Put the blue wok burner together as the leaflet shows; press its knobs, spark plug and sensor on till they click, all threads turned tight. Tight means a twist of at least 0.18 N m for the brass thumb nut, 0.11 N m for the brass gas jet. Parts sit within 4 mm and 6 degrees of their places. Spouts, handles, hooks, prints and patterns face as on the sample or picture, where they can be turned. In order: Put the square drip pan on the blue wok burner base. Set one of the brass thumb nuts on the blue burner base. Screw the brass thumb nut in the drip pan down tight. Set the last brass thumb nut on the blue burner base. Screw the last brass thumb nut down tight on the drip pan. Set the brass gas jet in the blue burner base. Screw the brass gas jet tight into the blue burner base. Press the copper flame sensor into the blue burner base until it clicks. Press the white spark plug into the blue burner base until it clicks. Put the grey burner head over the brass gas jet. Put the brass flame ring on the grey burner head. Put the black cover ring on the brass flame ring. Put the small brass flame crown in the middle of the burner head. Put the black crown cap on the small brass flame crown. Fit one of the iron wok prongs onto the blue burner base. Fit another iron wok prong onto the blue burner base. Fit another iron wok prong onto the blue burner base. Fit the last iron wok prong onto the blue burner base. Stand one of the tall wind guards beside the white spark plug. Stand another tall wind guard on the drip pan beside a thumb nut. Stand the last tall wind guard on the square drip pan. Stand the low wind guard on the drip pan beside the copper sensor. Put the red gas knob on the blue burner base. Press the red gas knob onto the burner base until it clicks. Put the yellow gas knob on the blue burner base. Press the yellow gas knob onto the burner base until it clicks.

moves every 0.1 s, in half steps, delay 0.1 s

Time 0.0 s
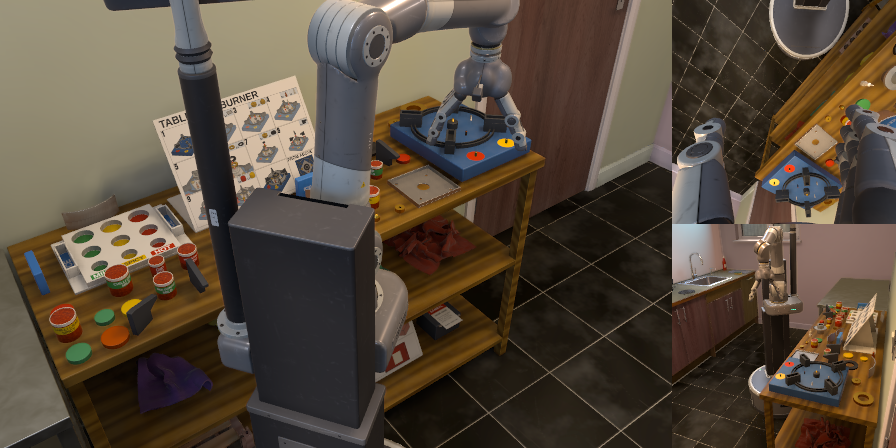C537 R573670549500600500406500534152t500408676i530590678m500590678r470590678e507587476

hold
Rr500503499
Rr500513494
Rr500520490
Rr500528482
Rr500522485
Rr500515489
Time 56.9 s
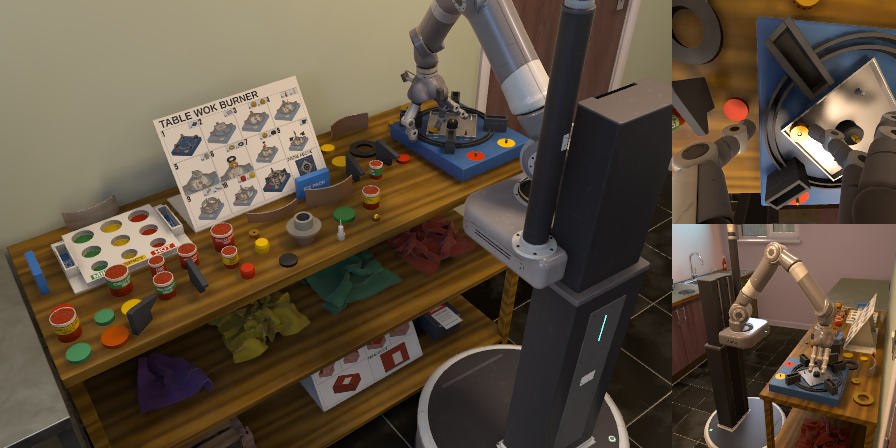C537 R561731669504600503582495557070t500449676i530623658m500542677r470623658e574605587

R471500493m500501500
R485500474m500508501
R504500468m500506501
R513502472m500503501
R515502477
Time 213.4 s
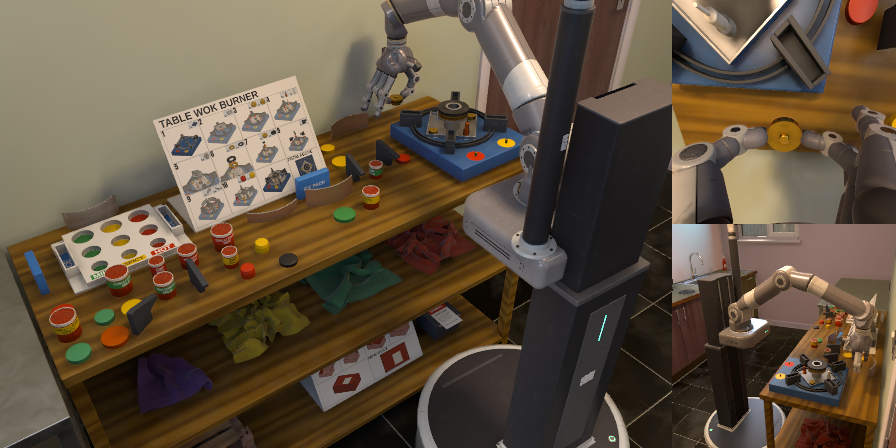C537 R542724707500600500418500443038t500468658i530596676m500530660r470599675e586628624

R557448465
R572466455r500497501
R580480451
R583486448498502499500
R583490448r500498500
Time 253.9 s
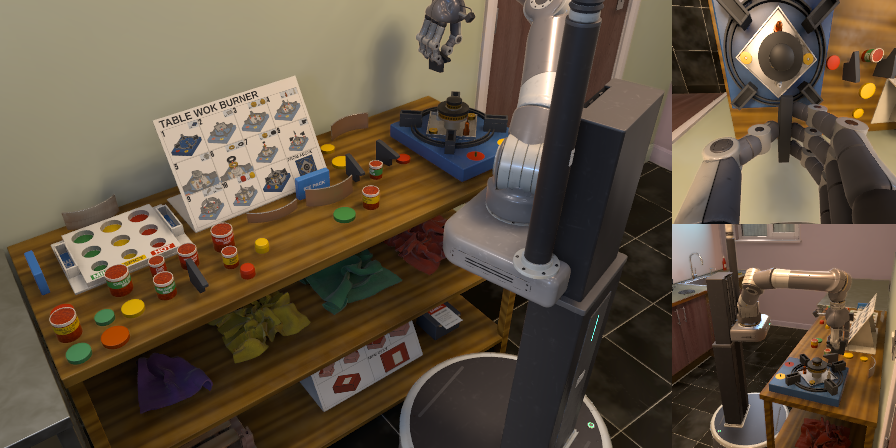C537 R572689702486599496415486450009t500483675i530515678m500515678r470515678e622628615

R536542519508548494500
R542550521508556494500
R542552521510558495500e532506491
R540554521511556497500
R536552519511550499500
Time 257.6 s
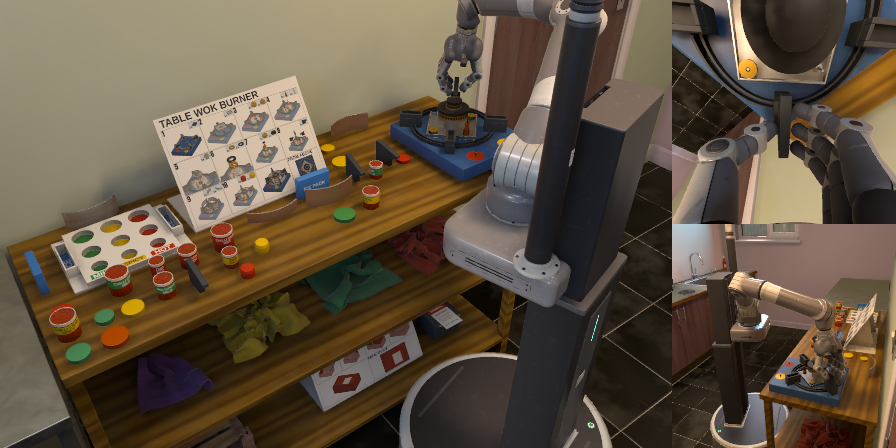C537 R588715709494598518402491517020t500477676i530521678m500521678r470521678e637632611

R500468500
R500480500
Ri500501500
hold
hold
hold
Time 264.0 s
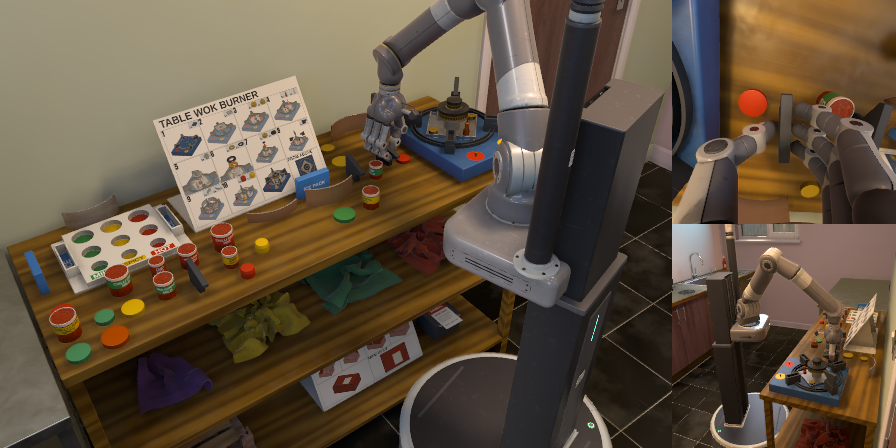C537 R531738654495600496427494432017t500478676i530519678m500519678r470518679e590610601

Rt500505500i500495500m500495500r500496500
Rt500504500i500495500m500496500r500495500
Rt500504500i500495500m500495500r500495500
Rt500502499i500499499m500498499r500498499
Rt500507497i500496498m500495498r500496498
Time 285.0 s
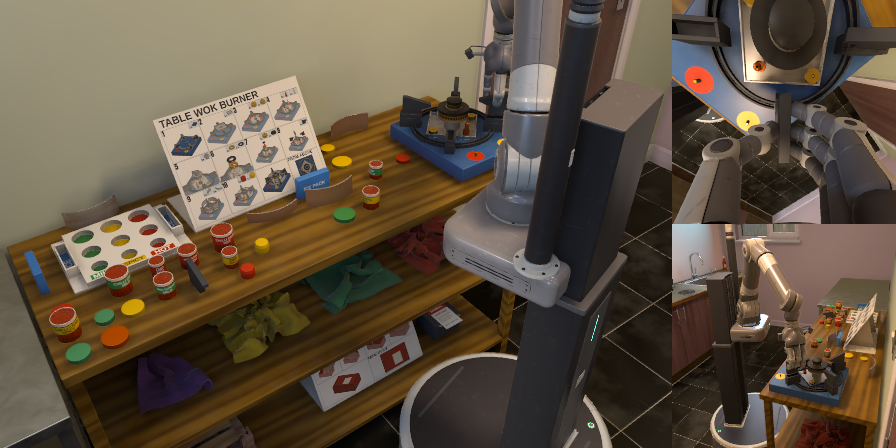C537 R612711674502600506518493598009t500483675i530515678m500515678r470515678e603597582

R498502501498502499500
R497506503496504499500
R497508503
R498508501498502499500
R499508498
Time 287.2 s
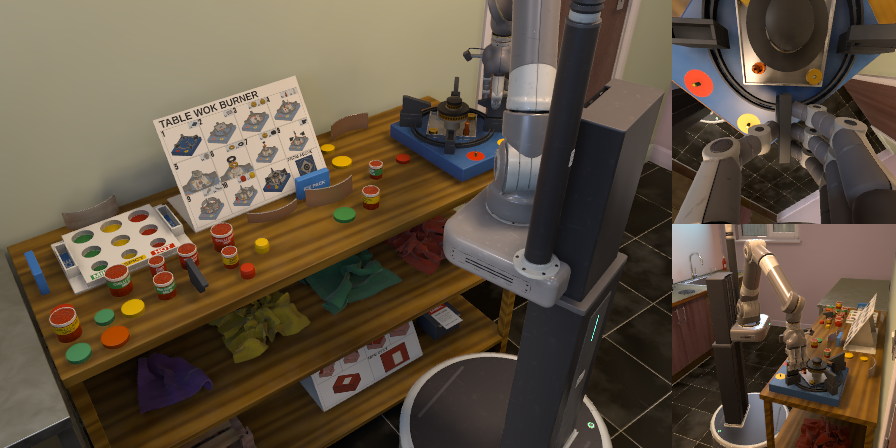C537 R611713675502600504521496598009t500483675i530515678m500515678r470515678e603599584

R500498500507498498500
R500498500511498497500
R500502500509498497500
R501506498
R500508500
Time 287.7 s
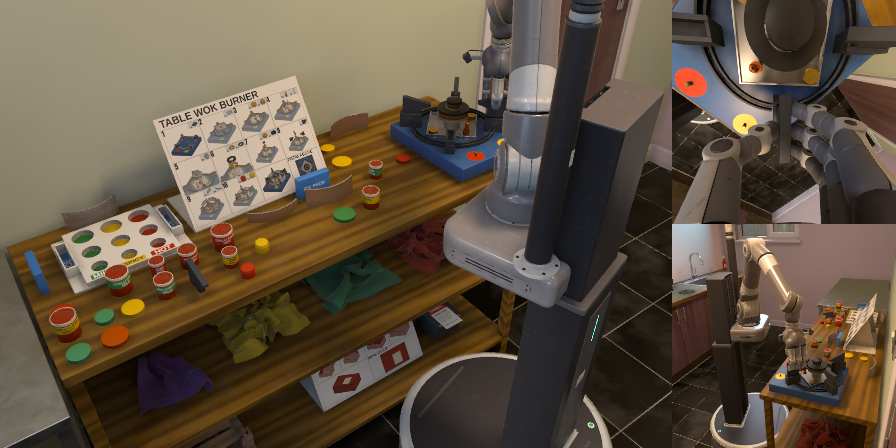C537 R612714675504599510519489598009t500483675i530515678m500515678r470515678e602597582

R500508500
R500508500
R500508500
R500508500
R501506498
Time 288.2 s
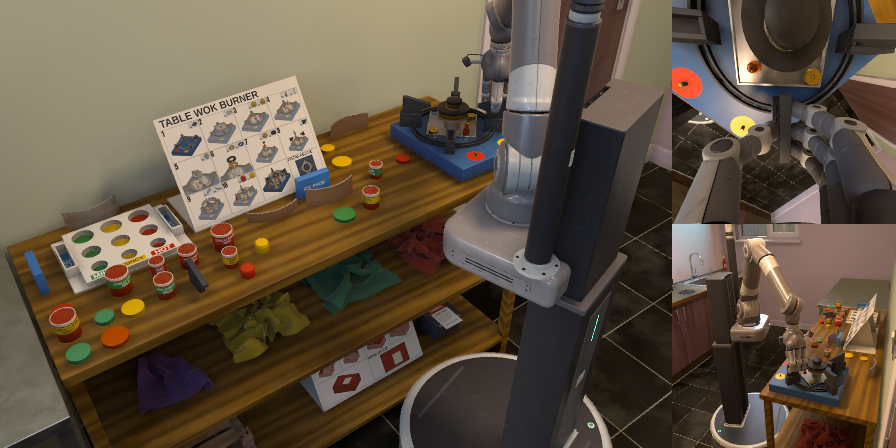C537 R612716675504599510519489598009t500483675i530515678m500515678r470515678e602598583

R501502498
hold
R500498500
hold
R500500500t500509497i500494498m500494498r500494498
Rt500503499i500498499m500498499r500498499
R500498500t500499500i500501500m500501500r500501500
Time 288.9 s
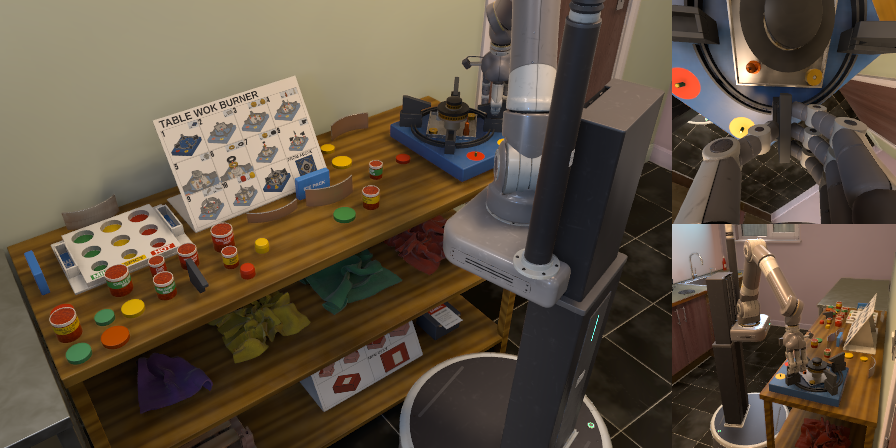C537 R612718675504599510519489598009t500483675i530515678m500515678r470516678e602598583

Rt500498500i500502500m500502500r500502500
Rt500497500i500504500m500503500r500503500
Rt500496500i500504500m500504500r500504500
R499496498t500494500i500506500m500506500r500505500
R500484500
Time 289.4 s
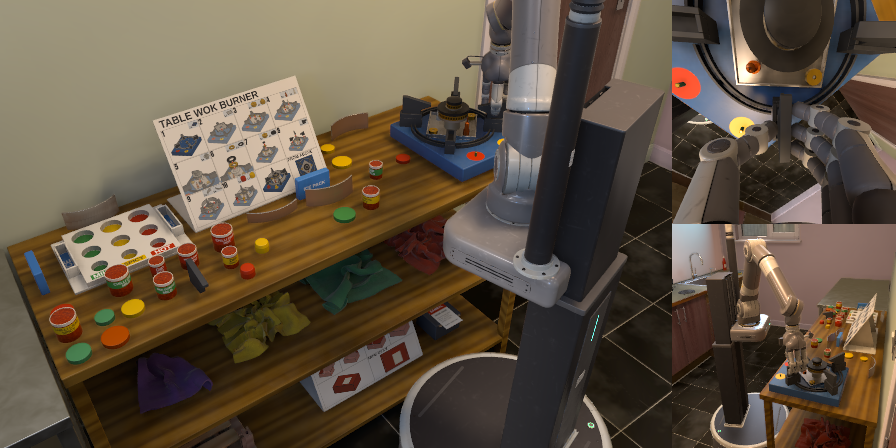C537 R612717675504599510519489598017t500479676i530519678m500519678r470520678e602598583

R500472500t500497500m500503500
R500466500
R501470498
R500482500
hold
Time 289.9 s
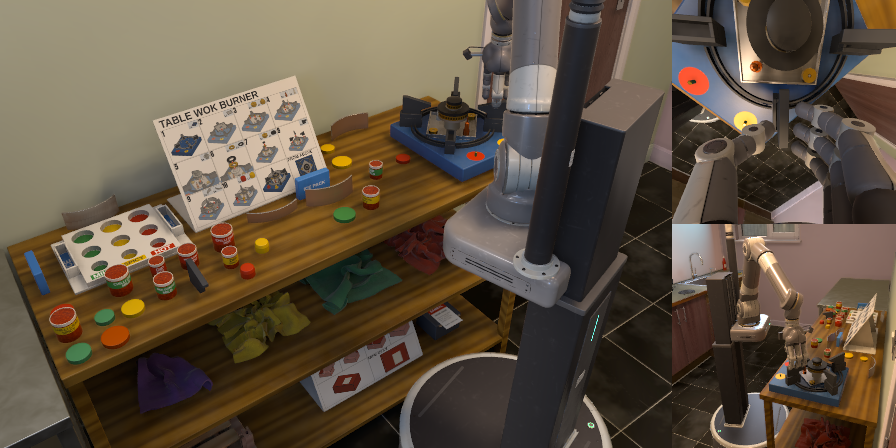C537 R612710675504599511519489598024t500475676i530523678m500523678r470523678e602596580

hold
R500500500
R499496498t500498500i500502500m500502500r500502500
R488482490500502500500
R475472480i500501500
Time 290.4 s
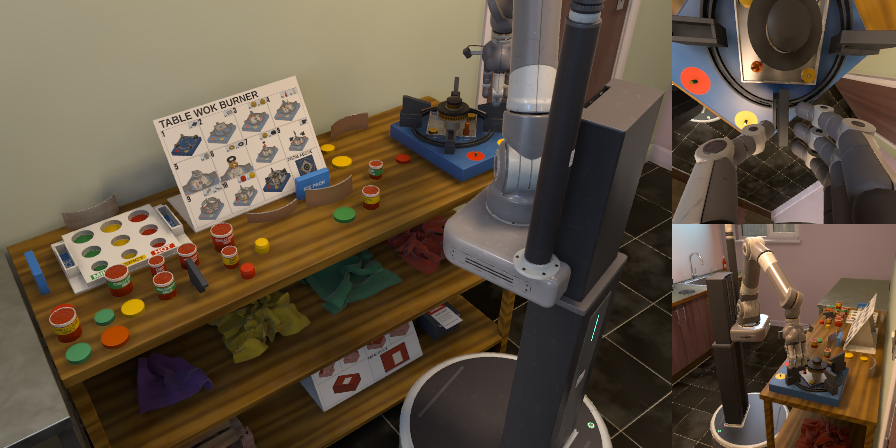C537 R611709674504599510519489598026t500475676i530524678m500524678r470523678e602596580

R450474459500504500500
R428486442499508502500
R416498432499510502500
R414504432498510501500
R414506432498510501500
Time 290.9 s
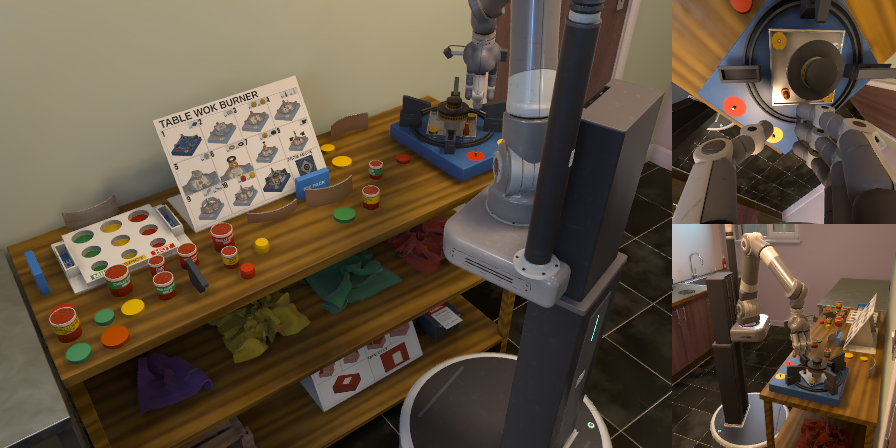C537 R594705661504599510526489596028t500473676i530525678m500525678r470524678e598591568

R414508432500510500500
R415508430500508500500
R415508430498508501500
R414508432497510503500
R416508432498510501500
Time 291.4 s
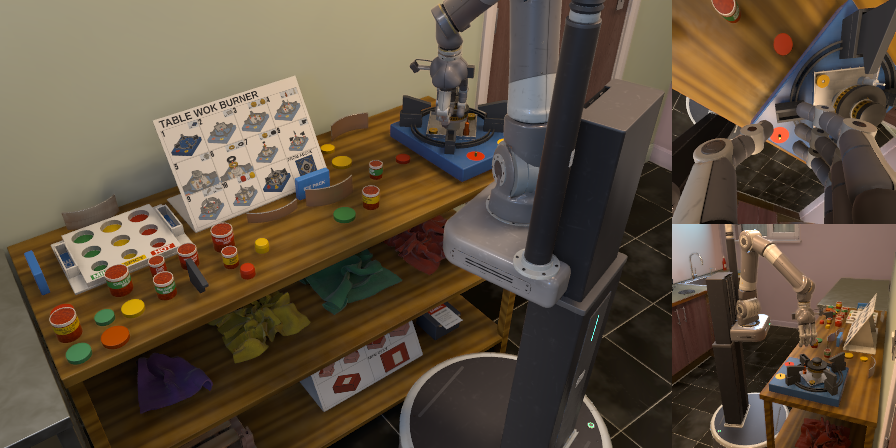C537 R570707642505599509534489593028t500473676i530525678m500525678r470524678e594589556

R415508430498508501500
R413506429499508502500
R414508432499510502500
R414508432499510502500
R414508432498508501500
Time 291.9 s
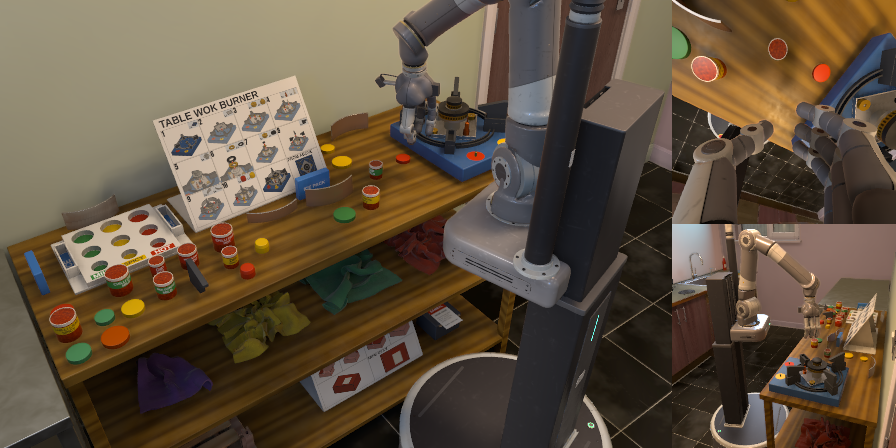C537 R546709624505599509543490590028t500473676i530525678m500525678r470524678e592588550

R415508430498508501500
R414508432499510502500
R414508432499510502500
R414506432498508501500
R415508430498508501500
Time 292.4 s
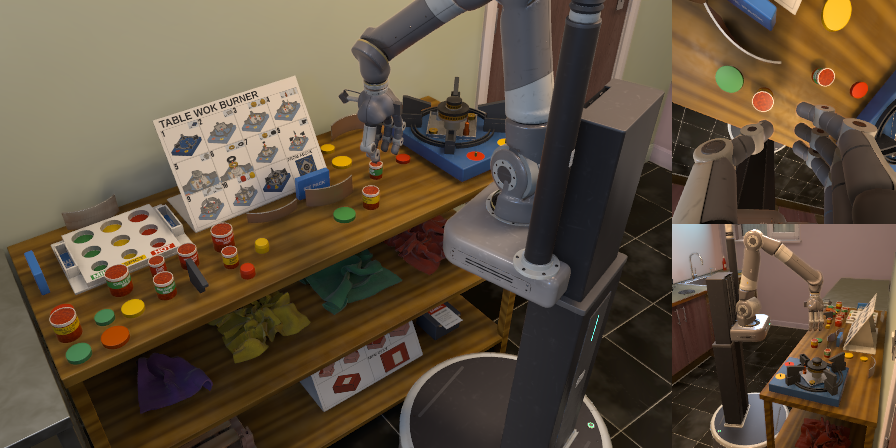C537 R522712605505600508551490586028t500473676i530525678m500525678r470524678e586589551

R414508432499510502500e468510524
R415508430499510502500e463512526
R416506432499508504500
R414508432499508502500
R414508432499510502500
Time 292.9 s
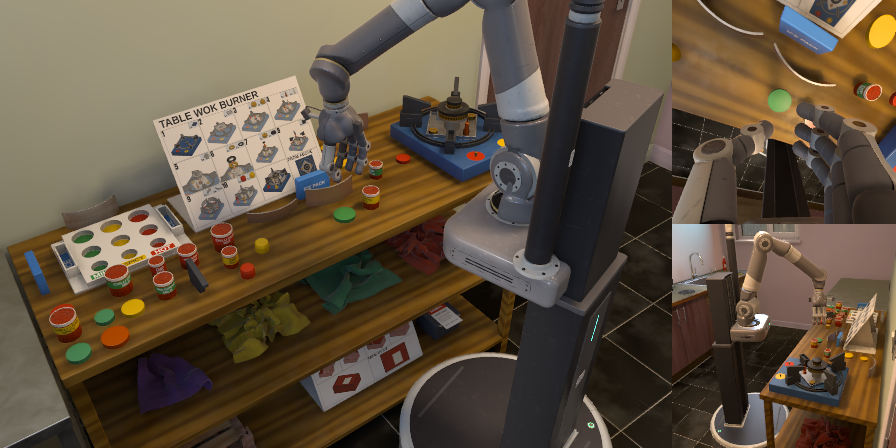C537 R500713588505600507557491582028t500473676i530525678m500525678r470524678e576592558

R412508431499510502500
R415508430499508502500
R415508430499508502500
R414508432499508502500
R414508432498510501500e432536502
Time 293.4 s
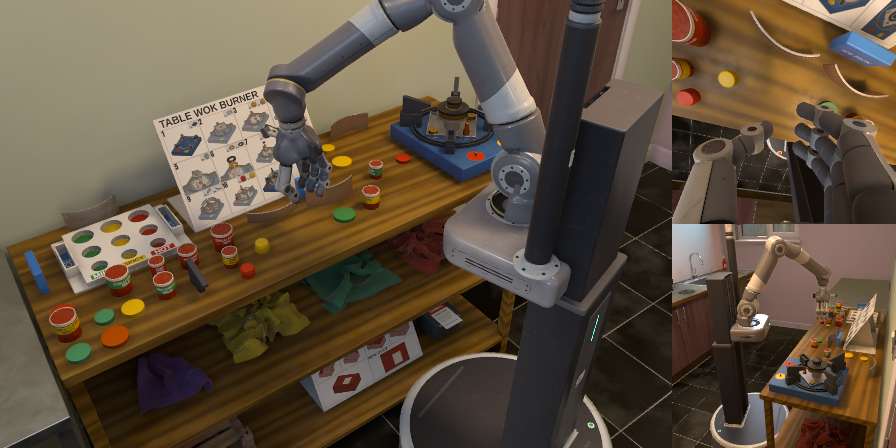C537 R473716567506600506565491575028t500473676i530525678m500525678r470524678e558599561

R414508432498510501500e432540498
R416508432499508502500e433542488
R417506431499508502500e433546480
R415506430499510502500e432550475
R414508432499510502500e430556468
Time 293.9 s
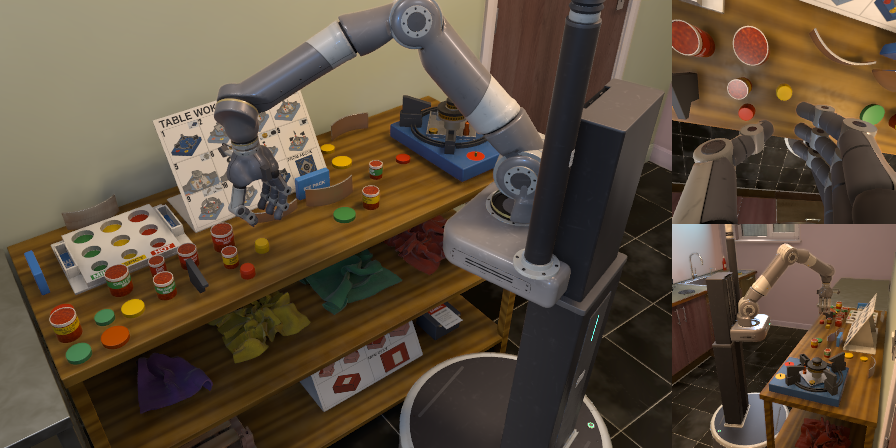C537 R449718549506600505572492569028t500473676i530525678m500525678r470524678e538611559

R414508432499508504500e432562462
R414508432499508504500e434568457
R418508433499510502500e436574451
R424510439499508502500e442578449
R432512448501506502500e449582449
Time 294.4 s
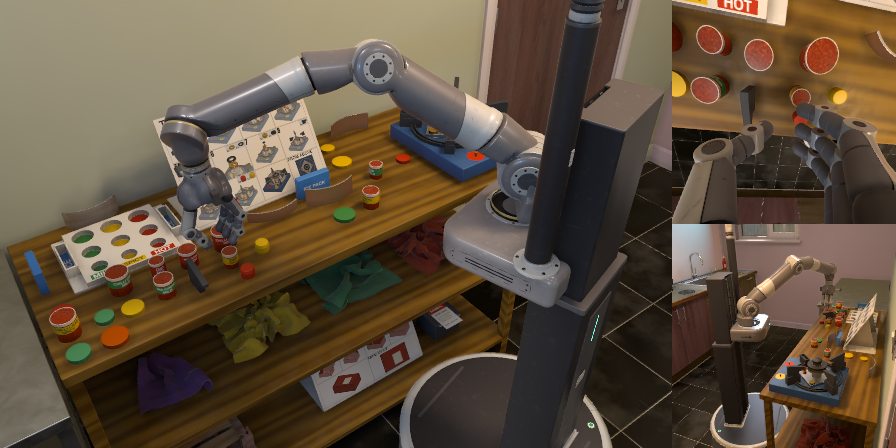C537 R426720530506600504578493563028t500473676i530525678m500525678r470524678e519629548

R448516459501506502500
R465524472499504502500
R481520486
hold
hold
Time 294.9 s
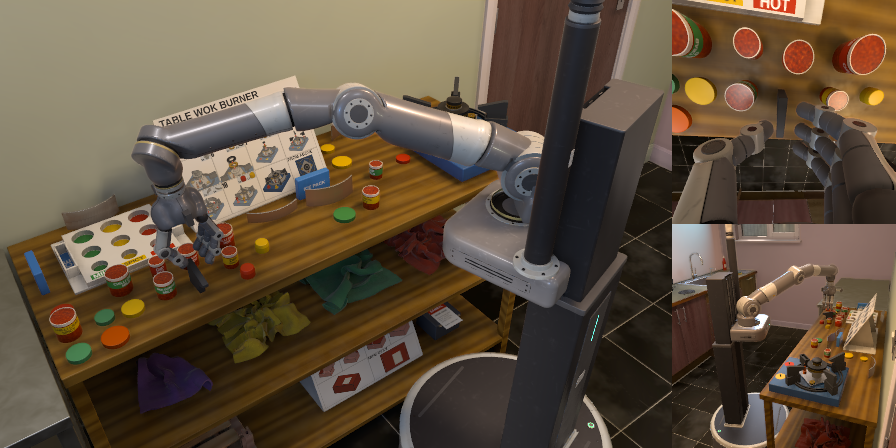C537 R415725522506600504580493560028t500473676i530525678m500525678r470524678e508648538

hold
hold
R497516503499502502500
R495532503
R497546503500502500500
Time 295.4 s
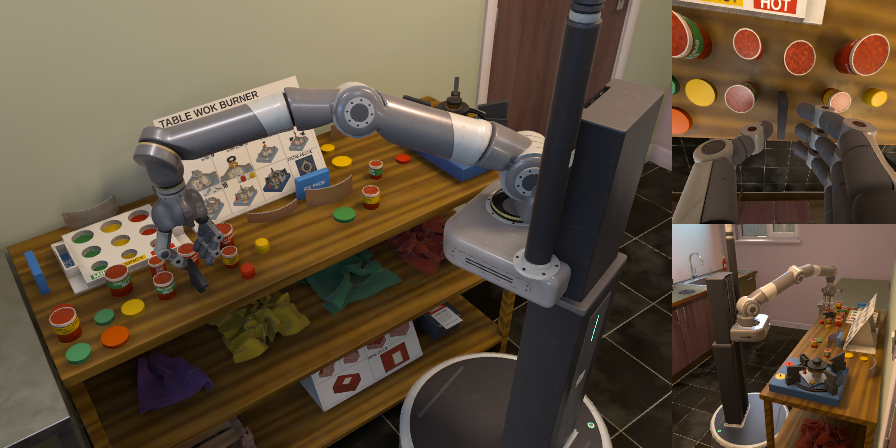C537 R415726522505600504580494559028t500473676i530525678m500525678r470524678e508647538

R498552501
R500544500
R502532501
R500514500
R500504500
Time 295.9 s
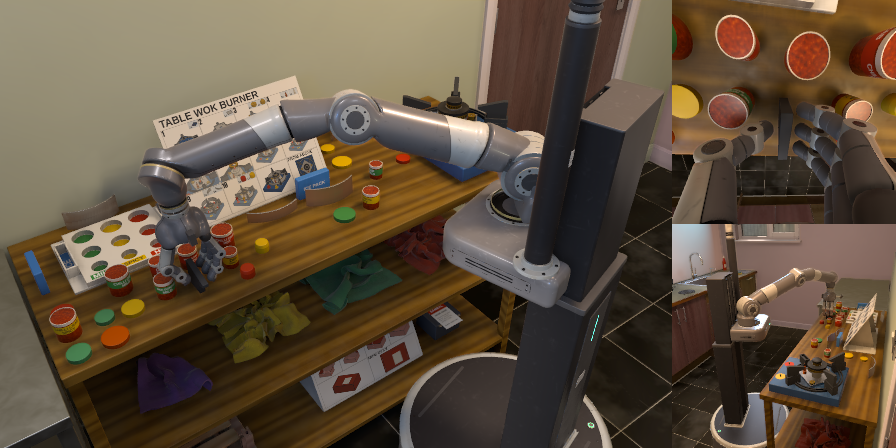C537 R415738523505600504581494559028t500473676i530525678m500525678r470524678e507652539

hold
hold
Rt500504500i500495500m500495500r500495500
Rt500511500i500488500m500488500r500489500
Rt500504499i500498499m500498499r500498499
Rt500502500i500497500m500497500r500497500
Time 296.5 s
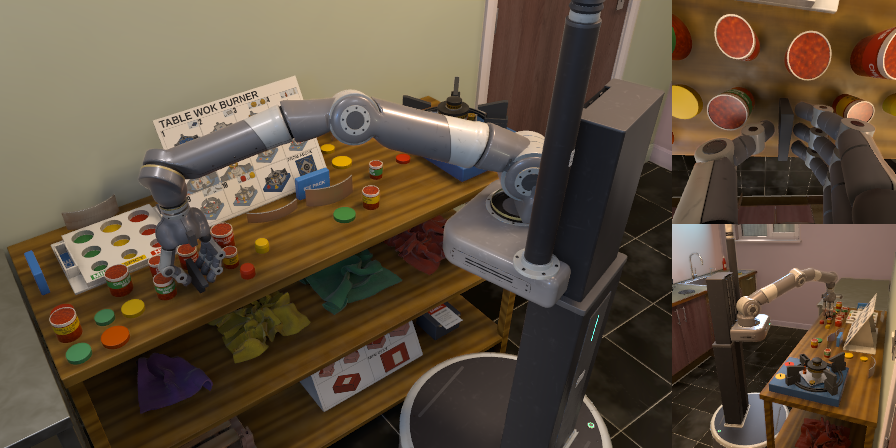C537 R415739523505600504581494559021t500476676i530521678m500521678r470521678e507652539

Rt500505500i500496500m500495500r500495500
Rt500506498i500495499m500495499r500496499
Rt500502500i500497500m500497500r500497500
Rt500502499i500498499m500498499r500498499
Rt500507498i500496499m500496499r500495499
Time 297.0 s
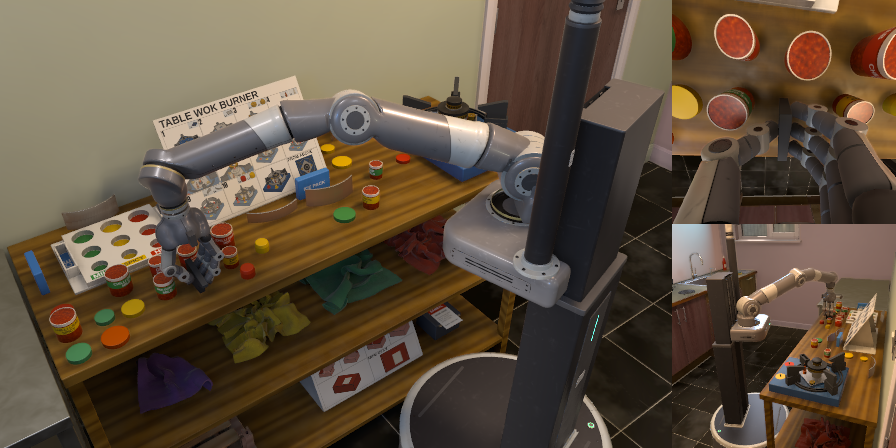C537 R415739523505600504581494559011t500481676i530516678m500516678r470516678e507652539

Rt500513495i500493497m500493497r500493497
Rt500514494i500492497m500492497r500492497
hold
hold
R500476500t500513495
R501450502
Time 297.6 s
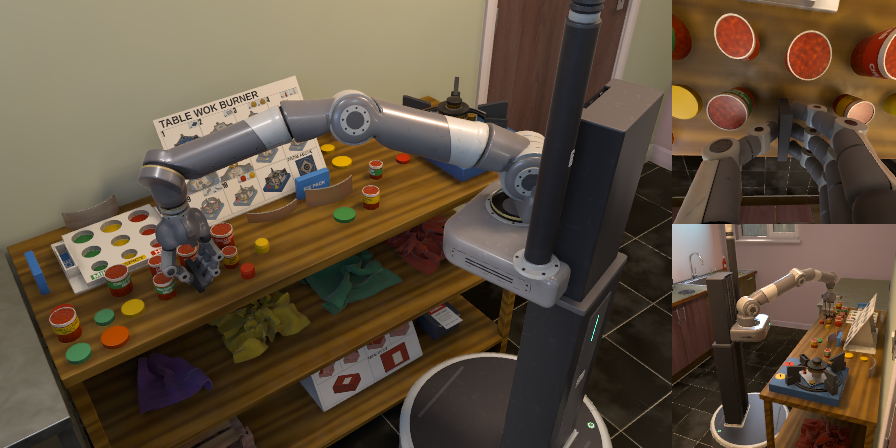C537 R415739523505600504581494559009t500483675i530515678m500515678r470515678e507652539

R510426509499496502500
R522418517499492502500
R544432534500484500500
R562452550498474499500e551410558
R575472563498468499500e561412569
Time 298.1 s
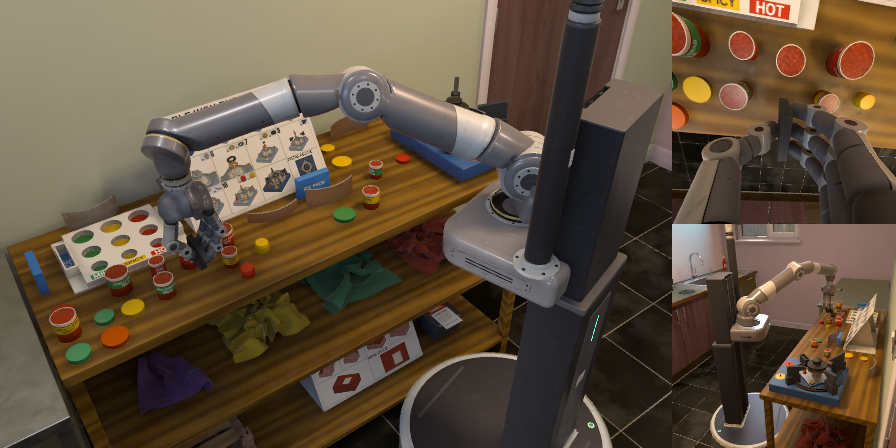C537 R420722526504600504576495564009t500483675i530515678m500515678r470515678e513638542

R583482569498466499500
R586490568498466499500
R584490568498466499500
R586492568499466498500
R585490570499464498500
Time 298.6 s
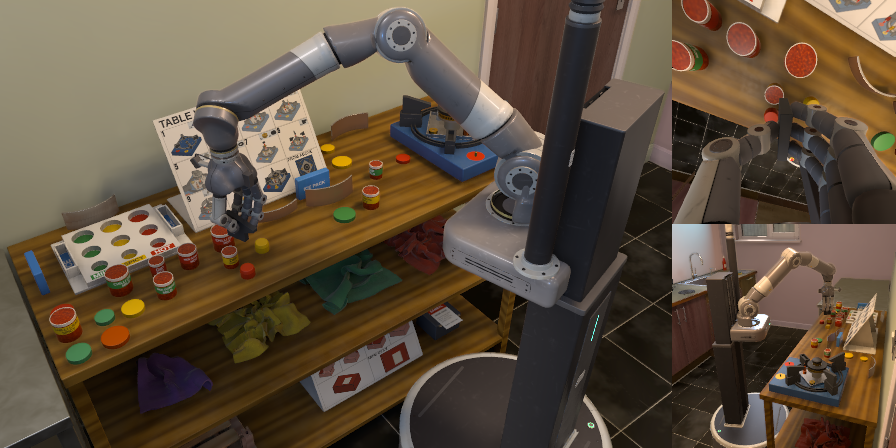C537 R442718544502600503552496585009t500483675i530515678m500515678r470515678e532615558

R585490570498464499500e572456537
R585492570498466499500e574460533
R585492570501466498500e573462522
R584490568501466498500
R584490568498466499500
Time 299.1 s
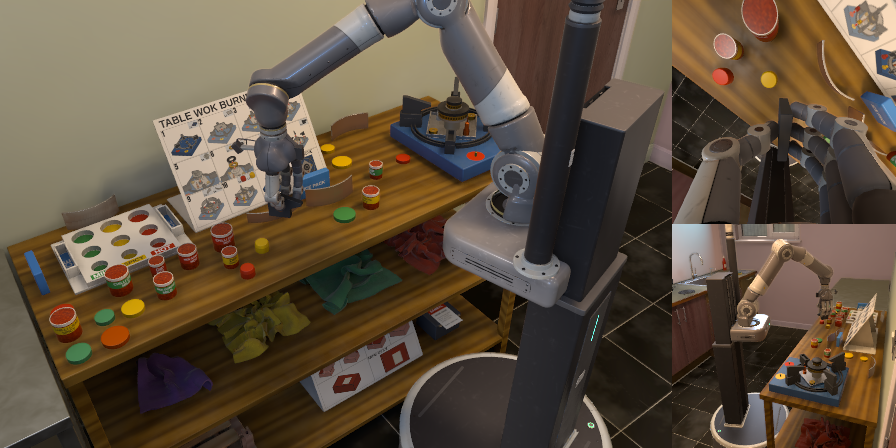C537 R463716561501600503524497597009t500483675i530515678m500515678r470515678e554603567

R583492569498466499500
R583492569500464500500
R584492568500464500500
R586490568501466498500
R585492570501466498500
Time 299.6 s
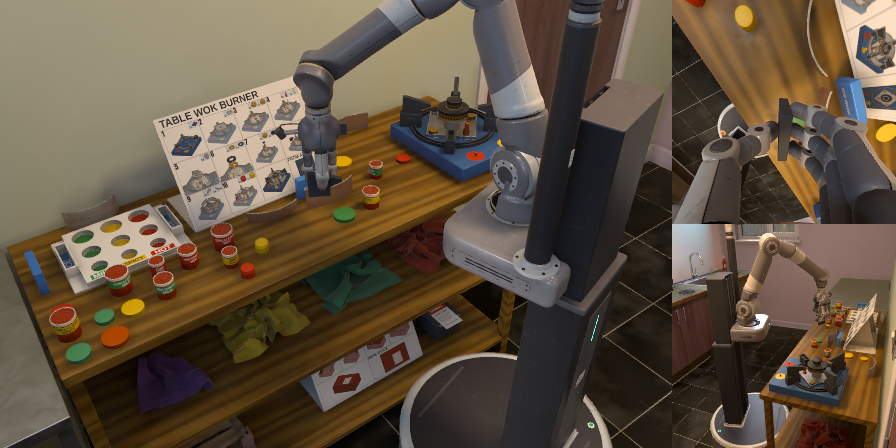C537 R489714581499600502487498599009t500483675i530515678m500515678r470515678e573594565

R583492569500464500500
R583492569500464500500
R586492568500466500500
R584492568500466500500
R583490569501464498500
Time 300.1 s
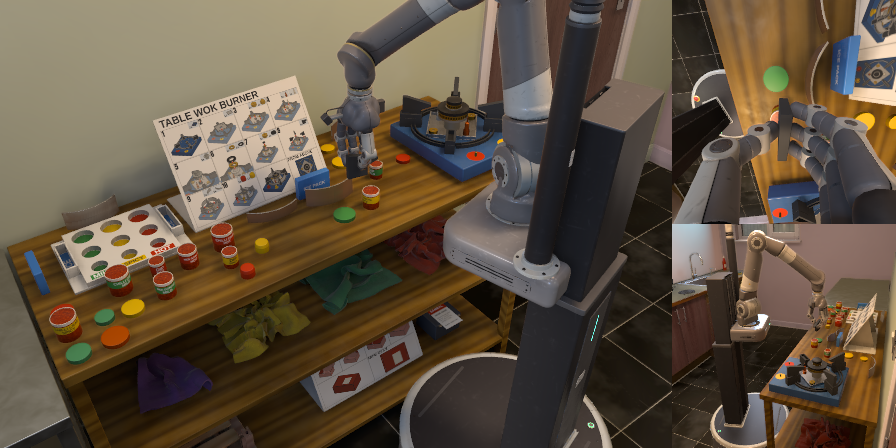C537 R513712600497600502456497590009t500483675i530515678m500515678r470515678e586589557

R583490569501464498500
R585492570500464500500
R585492570502464501500
R586492568502464501500
R584492568502464501500
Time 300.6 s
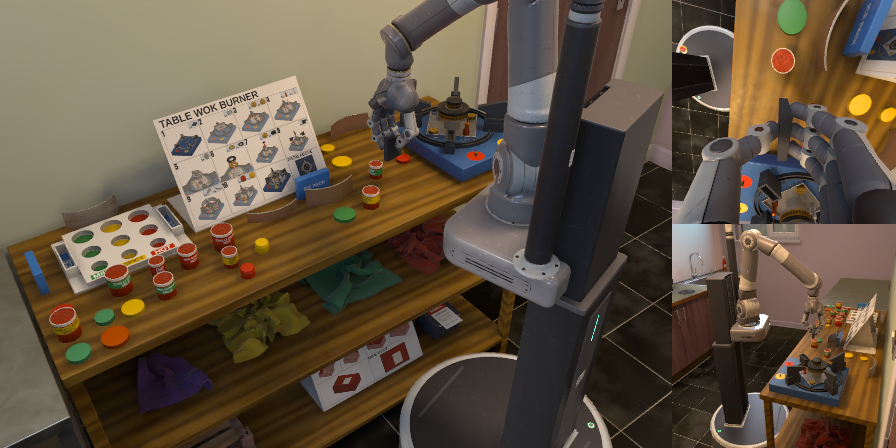C537 R537710619496600501428496570009t500483675i530515678m500515678r470515678e592588554

R583492569502464499500
R583492569502464499500e521504527
R583492569502466501500
R587492571502466501500
R581496564502466501500
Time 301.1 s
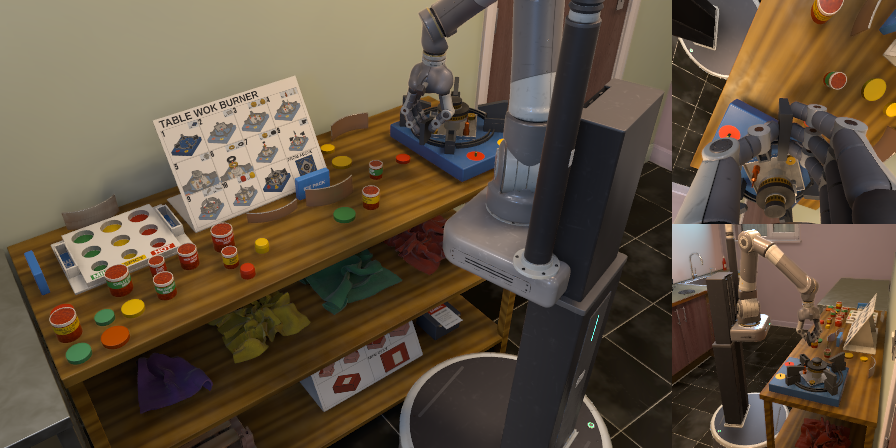C537 R560709637495600501410495542009t500483675i530515678m500515678r470515678e597589559

R570500557502470501500
R552508543502478499500
R532516526502486499500
R514514510
hold
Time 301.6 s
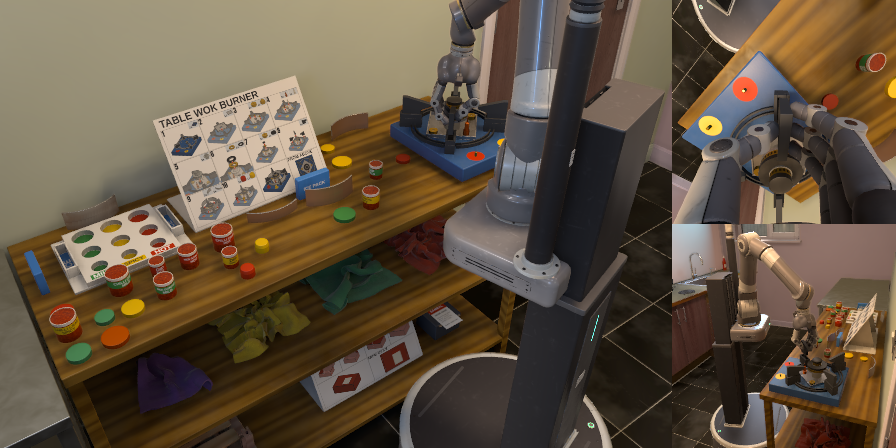C537 R577711651494600501402494519009t500483675i530515678m500515678r470515678e603591568

R499498498500500500500
R498496499
hold
hold
R498502501
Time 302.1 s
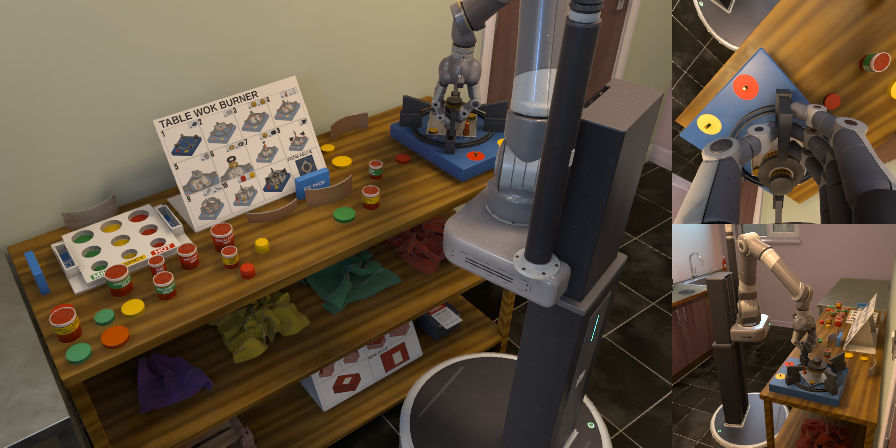C537 R577711651494600501402494518009t500483675i530515678m500515678r470515678e603592568

R497506503
R497508503
R499508502
R500508500
R500508500
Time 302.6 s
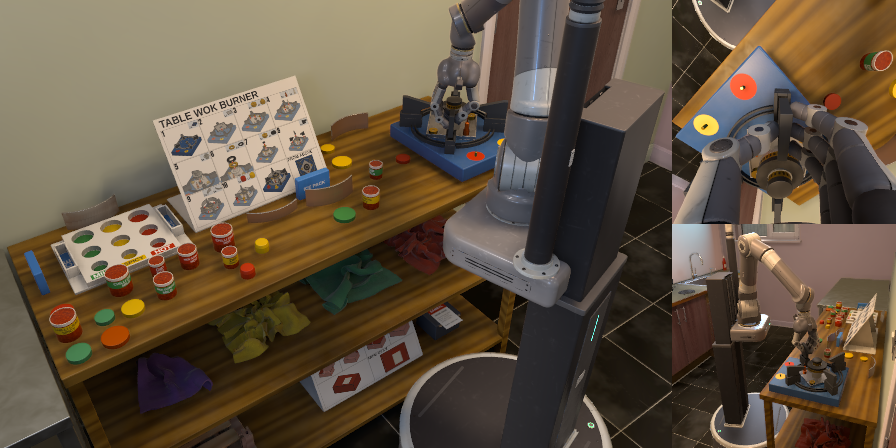C537 R577713652494600501402494518009t500483675i530515678m500515678r470515678e603592570

R500508500
R501508498
R501508498
R500508500
R499508502
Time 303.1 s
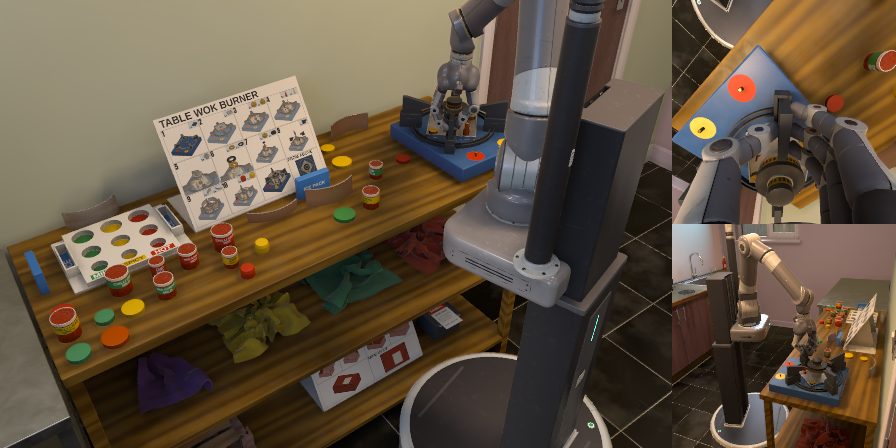C537 R577716652494600501402494519009t500483675i530515678m500515678r470515678e603593572

R500506500
R501504498
hold
hold
hold
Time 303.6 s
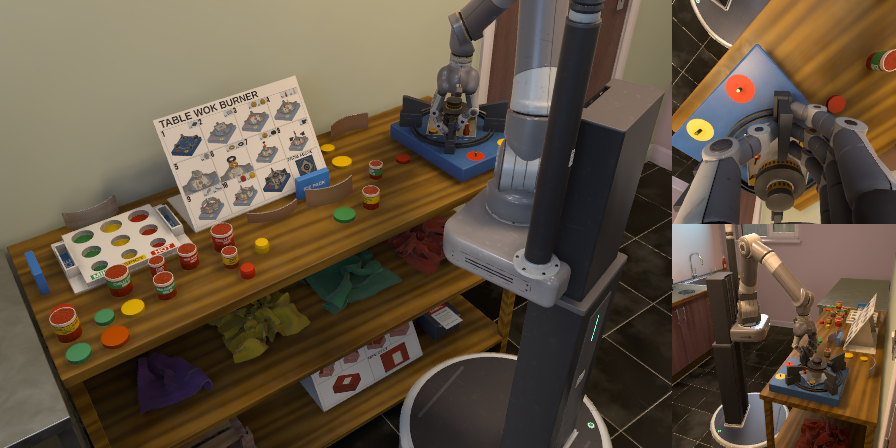C537 R577718652494600501402494519010t500482676i530516678m500515678r470515678e603593573

hold
Rt500507498i500496499m500496499r500496499
Rt500501500i500499500m500499500r500499500
Rt500499500i500501500m500501500r500501500
Rt500497500i500503500m500503500r500503500
Rt500496500i500504500m500504500r500504500
R502496501t500494500i500506500m500506500r500506500
R500484500
R500472500
R500466500
R500468500r500501500
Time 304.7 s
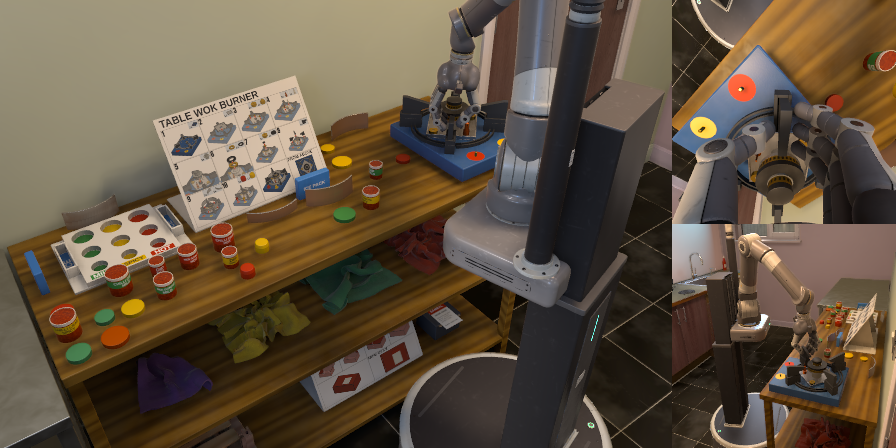C537 R577715652494600501402494519023t500476676i530522678m500522678r470522678e603592571

R500482500
hold
hold
hold
hold
R486484504500502500500t500501500i500499500m500499500r500499500
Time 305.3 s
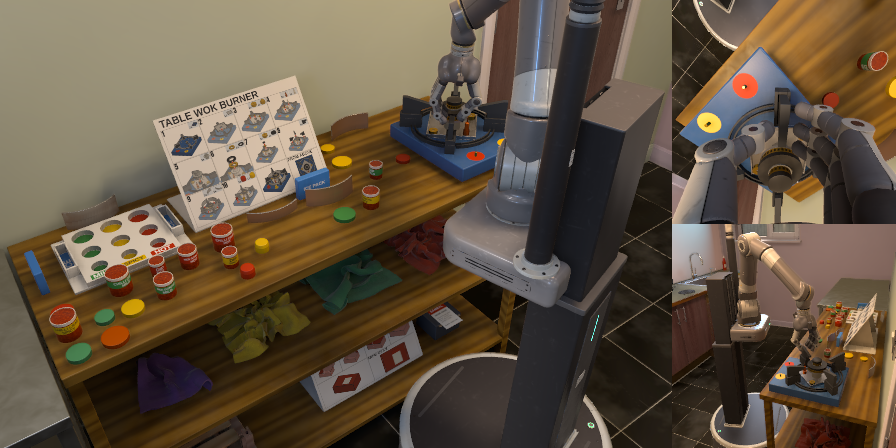C537 R577710652494600501402494519024t500475676i530523678m500523678r470523678e603592569

R470472510502506501500t500506498i500496499m500496499r500497499
R445480517504512501500t500501500i500498500m500499500r500499500
R422496524505516504500t500506498i500496499m500496499r500496499
R407508532505518506500t500501501i500498500m500498500r500497500
R404514533505520506500t500503499i500498499r500498499
